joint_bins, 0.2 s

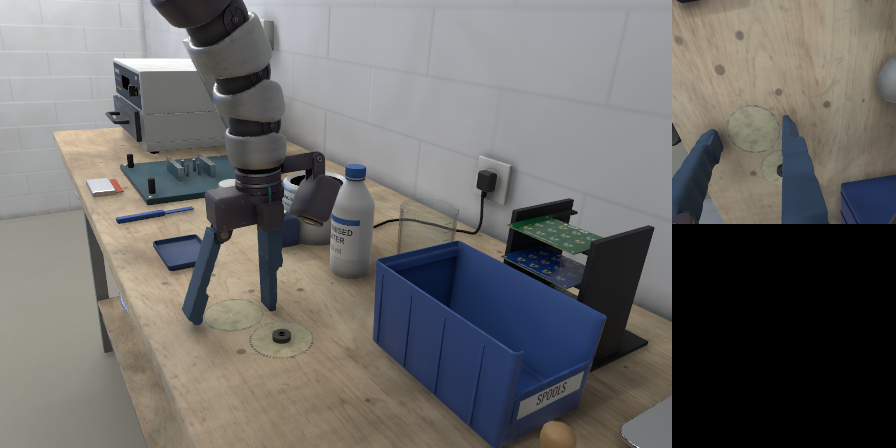R joints -18 19 6 20 -10 14 105, 604 114 12, 4 0 -100, 100 1 4, 100. Torso joints 292. Camera 321 -526 416, 50 79 -37, 85 -52 4

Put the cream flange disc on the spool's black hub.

130 126 126 133 127 124 132 221 128
